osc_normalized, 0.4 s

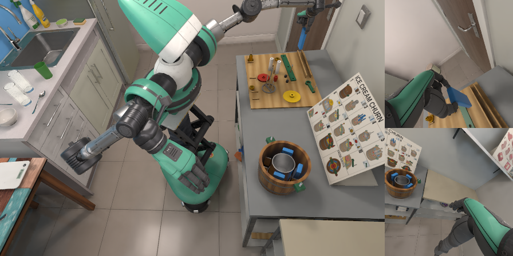R 347 -414 431, 0 0 -100, 100 -1 0, 96, tips 15 -12 123, 21 106 124, 4 106 125, -13 107 122, -28 104 102. L 446 726 232, -1 1 -100, 47 -88 -1, 24, tips 17 -20 125, 16 -73 125, 7 -45 63, -11 -43 56, -22 -42 51. Base. Camera 557 -616 1004, -38 47 -80, 87 48 -13

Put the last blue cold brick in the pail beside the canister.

[0.000, 0.000, 0.000, 0.000, 0.000, 0.000, -1.00, 0.000, 0.000, 0.000, 0.000, 0.000, 0.000, 0.000, 0.000, 0.000, 0.000, 0.000, 0.000, 0.000, 0.000, 0.000, 0.000, 0.000, 0.000, 0.000, 0.000, 0.000, 0.82, -0.006, -0.001, -0.005, 0.000, 0.000, 0.000, 0.000, 0.000, 0.000, 0.000, 0.000, 0.000, 0.000, 0.000, 0.000, 0.345, -0.631, 0.134]
